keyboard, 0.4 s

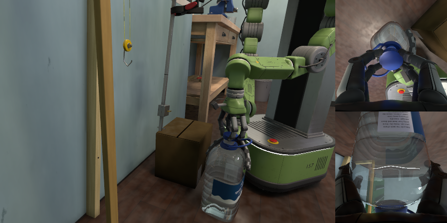R 260 432 734, -38 69 -61, 85 0 -53, 126, tips 19 -84 140, 18 80 142, -18 77 144, -18 -79 143. L 252 316 726, 3 100 0, -28 1 96, 31, tips 20 23 145, 18 -24 146, -18 -28 146, -18 27 146. Camera 657, 1 31 95, 100 -4 0

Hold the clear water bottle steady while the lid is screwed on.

R> index 0 -2 1 ring 0 -1 0 L> f6 x14 thumb -1 1 1 ring 0 0 1
